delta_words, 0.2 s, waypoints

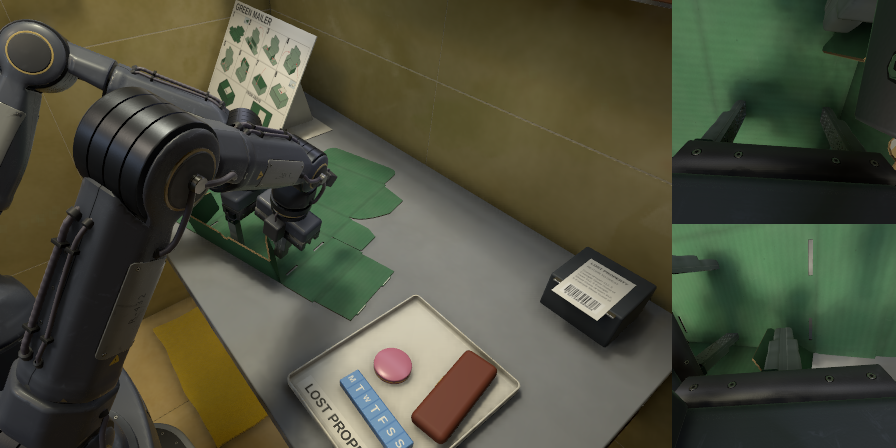R -109 585 618, -22 96 17, 77 28 -58, 0. L -168 608 701, 0 100 0, -60 0 -80, 90. Base. Camera 623, -1 65 76, 100 1 0

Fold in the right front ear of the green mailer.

R left 29 down 8 near 5 tipaway 2 tipleft 3 L down 15 tipaway 0 open 1 B500500500
